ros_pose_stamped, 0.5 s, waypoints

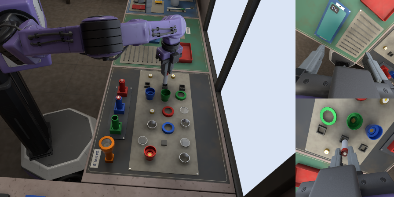R 565 -257 101, 0 -1 -100, -98 -21 0, 17. L 581 82 230, 0 0 -100, 0 -100 0, 94. Base. Camera 224 -873 722, 26 60 -75, 94 -35 4
right_pose: {position: {x: 0.5652, y: -0.2570, z: 0.1014}, orientation: {x: 0.778, y: -0.629, z: 0.003, w: 0.001}}
right_gripper: {position: 0.0171}
left_pose: {position: {x: 0.5815, y: 0.0818, z: 0.2299}, orientation: {x: -1.000, y: 0.000, z: 0.001, w: 0.000}}
left_gripper: {position: 0.0940}
base: {forward: 0.0000, left: 0.0000, turn_left: 0.000}

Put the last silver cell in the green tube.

right_pose: {position: {x: 0.4718, y: -0.3112, z: 0.1704}, orientation: {x: 0.775, y: -0.632, z: 0.003, w: -0.003}}
right_gripper: {position: 0.0111}
left_pose: {position: {x: 0.5812, y: 0.0821, z: 0.2302}, orientation: {x: -1.000, y: 0.000, z: 0.000, w: 0.000}}
